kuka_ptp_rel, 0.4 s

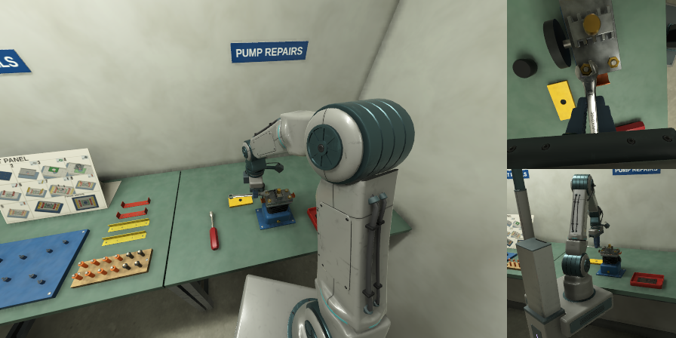R joints -24 21 10 111 -5 49 -68, 442 242 173, -1 -1 -100, -97 -25 1, 13. Torso joints 557. Base. Head 11 43. Camera 5 166 724, 72 14 -68, 19 -98 0

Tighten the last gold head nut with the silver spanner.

PTP_REL {A1 -3.31, A2 2.31, A3 -6.14, A4 -4.06, A5 2.81, A6 1.31, A7 25.32}
GRIP(0.0)
